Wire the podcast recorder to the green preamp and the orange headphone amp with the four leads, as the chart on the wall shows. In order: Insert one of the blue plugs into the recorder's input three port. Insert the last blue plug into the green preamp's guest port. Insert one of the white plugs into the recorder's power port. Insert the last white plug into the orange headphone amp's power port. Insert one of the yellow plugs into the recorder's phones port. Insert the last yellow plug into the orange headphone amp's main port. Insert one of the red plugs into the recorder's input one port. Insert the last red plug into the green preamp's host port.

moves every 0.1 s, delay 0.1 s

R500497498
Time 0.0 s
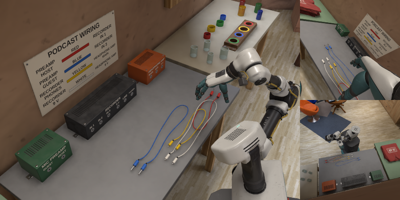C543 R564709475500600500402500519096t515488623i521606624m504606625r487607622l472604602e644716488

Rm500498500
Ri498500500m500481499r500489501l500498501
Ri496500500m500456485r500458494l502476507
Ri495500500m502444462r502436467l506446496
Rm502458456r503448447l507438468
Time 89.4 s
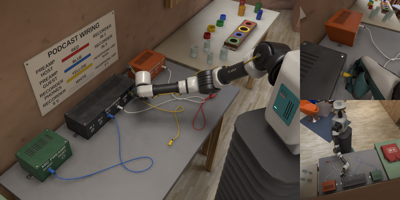C543 R479772549451587502557530577000t517536606i519556608m507545563r490543556l478542551e563708500

R492496504
R493496504
hold
hold
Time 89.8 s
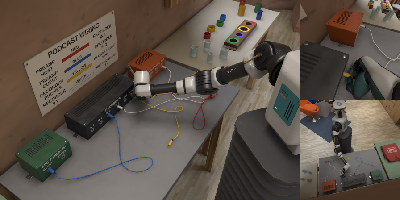C543 R478773549451587502557530577000t516536606i518556608m507545563r490543556l478542551e561707499

hold
R497496502t502511494i502489493
R499497501t501500500i500499500
R500498501t500498500i500502500
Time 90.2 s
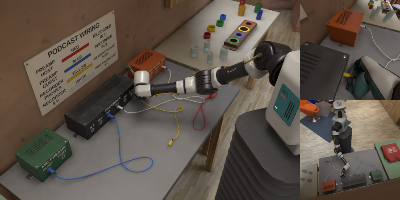C543 R478773550451587503557530577000t515535606i518556608m507545563r490543556l478542551e562707500

R502497499t501496500i500504500
R507490495t501492501i499509499m500499503r500499502l500499502
R513480491t501492501m500499507r500498505l500498504
R520475485500498500500t501497501i499505500m500498507r500499504l500499503
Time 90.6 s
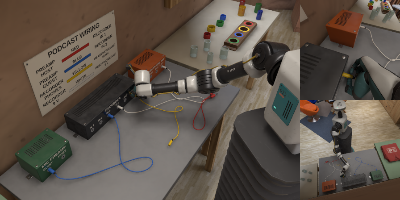C543 R481768548451587503556530577012t516527607i518565608m507544567r490542560l478540554e567708504

R526474480501496500500t501501500i500501500m499499507r500497504l501498503
R527480474502490500500m499500505r500498504l501498503
R523491468504482500500
R519500464505475500500l500500502
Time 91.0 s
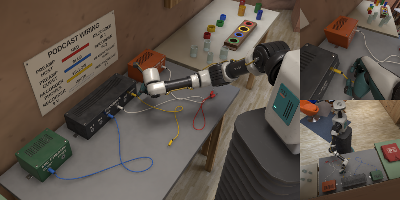C543 R490762539450587499545527585011t517529607i518565608m506543573r490540564l479538557e583707515

R517503463505472500500r500500502
R517502464505472501500m500500501l500501501
R518501464505472501500l501501501
R519500464505472501500r500501501l501500501
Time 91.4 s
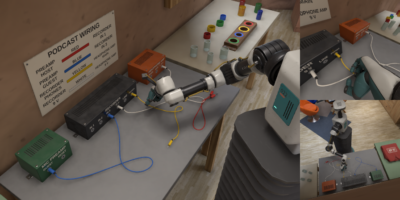C543 R497763523453587486509520598010t517529607i518565608m506543574r490540565l479539558e597707518

R520499464505472501500l500500501
R521499464505471501500l500500501
R522498464505471502500
R522499464504472502500
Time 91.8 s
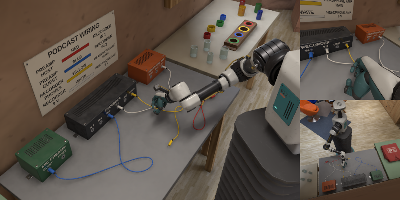C543 R507763507460588474464511593010t517529607i518565608m506543574r490540566l479539560e610704521

R523500464504472501500
R524502465504471501500
R526505467504471502500
R527508468504472502500
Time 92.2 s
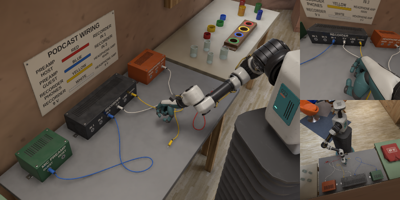C543 R518765493471589465430505571010t517529607i518565608m506543574r490540566l479539560e620701522

R527510469504473502500
R523510473503476502500
R518508481502482502500
R511505488501489501500
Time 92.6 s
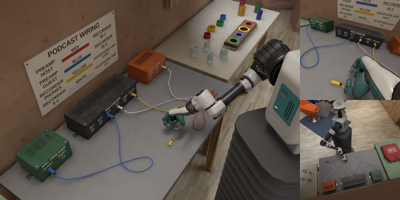C543 R527768484479590462413500549010t517529607i518565608m506543574r490540566l479539560e630701519

R504502494500495500500
hold
hold
R500499499500500500500
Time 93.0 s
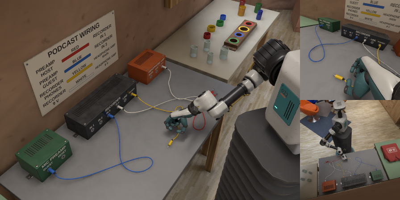C543 R528769482480590461411500545010t517529607i518565608m506543574r490540566l479539560e630701519

R500499499
hold
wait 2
R498500498
R497500498
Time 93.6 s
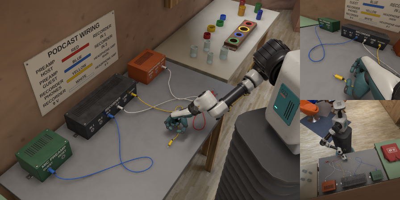C543 R528769482480590461411500545010t517529607i518565608m506543574r490540566l479539560e631701519

hold
hold
hold
R496506492
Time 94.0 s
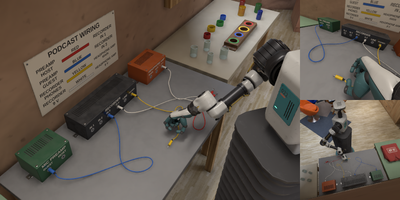C543 R528769482480590461411500545010t517529607i518565608m506543574r490540566l479539560e630701518

R493514485
R491522481
R492524482
R495520488
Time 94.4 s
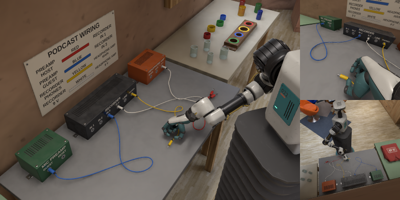C543 R525779475480590461411500545010t517529607i518565608m506543574r490540566l479539560e632714503

R498513494
R499506499
hold
hold
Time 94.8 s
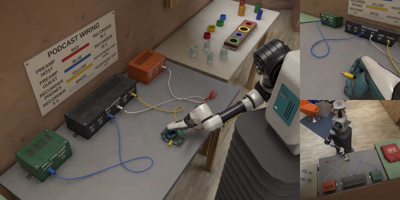C543 R524781475480590461411500545010t517529606i518565608m506543574r490540566l479539560e631716500

Rt500505500i500495500
hold
Ri501495500
Ri501495500
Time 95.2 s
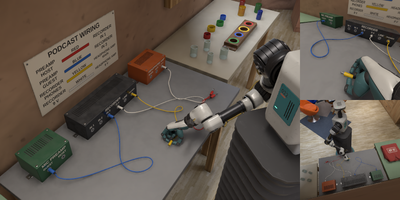C543 R524781475480590461411500545003t518533606i518560608m506543574r490540566l479539560e631716500

Rt500501500i501495500
Rt500501500i500495500
Rt500499499i500499499
Rt500503498i500496497m500500498r500500498l500500499
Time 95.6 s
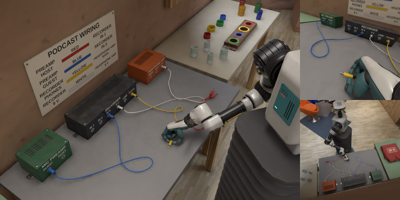C543 R524781475480590461411500545002t518533607i519557608m506543574r490540566l479539560e631716500

Rt500507496i501494496m500500497r500500497l501500497
R500499498t501508496i502493496m500500497
Rt501508496i502492496m500500497r500500497l501501497
Rm500500497r500500497l501500497
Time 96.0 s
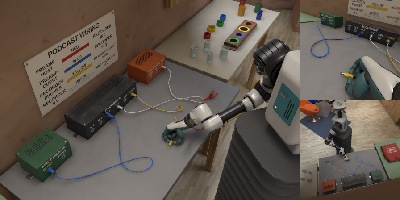C543 R525781475480590461411500545000t518535605i520556607m506543571r490540563l479539557e631716499

Rt500505498i500495498m500500497
Rt500503499i499496499m500500497r500500497l500500498
Rm500500497l500500498
Rm500500497r500501497
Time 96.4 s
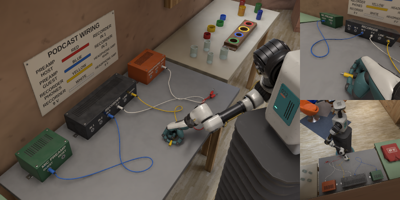C543 R524781475480590461411500545000t518535606i518556608m506543566r490540559l479539553e631716499

R499494499m500500497l500501498
R499483499
R498468502500504500500m500501498r499501498
R495455505501511500500
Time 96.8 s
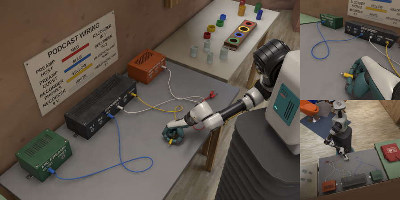C543 R524773476479590462412500548001t518534606i518556608m506544563r490541557l479540552e632714503

R493459510501518500500m500502499r499501499l500501499
R492475516500523500500t501505498i501495497r500502499
R493491518500522500500t501506497i501494496
R494499514500517499500t501507497i502493496
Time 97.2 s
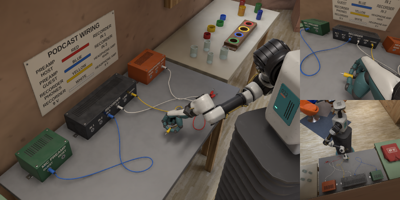C543 R521764482470590469428500569001t518535606i519556608m506545563r490543556l478541551e630713506

R497501508500511499500t501507496
Rt501508496i502492496
hold
R499499499501500500500t501507497i500493497
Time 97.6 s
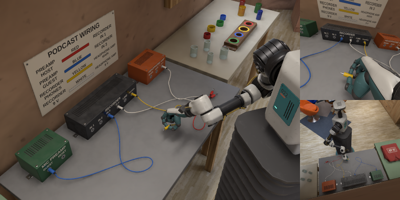C543 R521764485467590472435501576001t518535606i520556608m506545563r490543556l478541551e629714504

Rt500504498i499495498
hold
B500500499
B498495491
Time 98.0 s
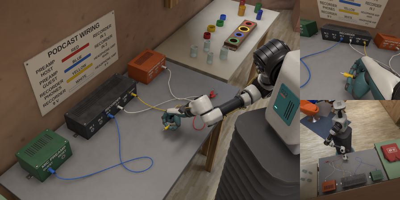C543 R521764485467590472435500576001t518535606i519556608m506545563r490543556l478541551e629714504

B495485476
R500499500 B492476462
B491473455
B491474458
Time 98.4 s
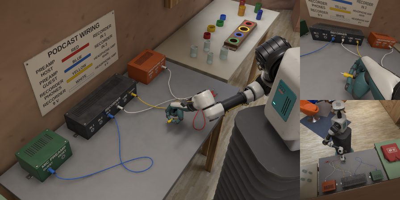C543 R527765502465590476443500582001t518535606i519556608m506545563r490543556l478541551e637714512

B493481470
B497491486
hold
hold
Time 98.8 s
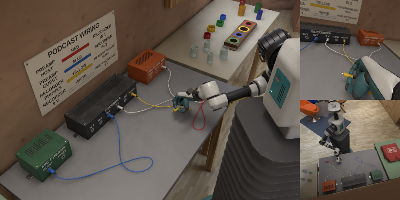C543 R533764514463590477447500585001t518535606i519556608m506545563r490543556l478541551e643715514

hold
hold
hold
hold
